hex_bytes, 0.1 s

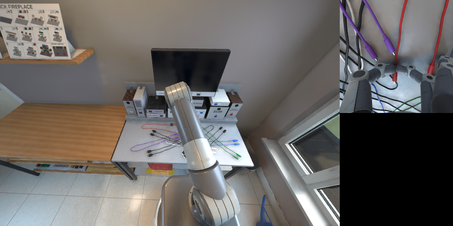R 115 913 579, 7 100 3, 15 -4 99, 0, tips 0 -13 158, 30 111 168, 0 8 160, -30 108 170. Base. Camera 920, 0 74 68, 100 0 0

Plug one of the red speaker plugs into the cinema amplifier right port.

7FC8017CA800800800FFF8008008008008008008007F37F48007ED80B800800800
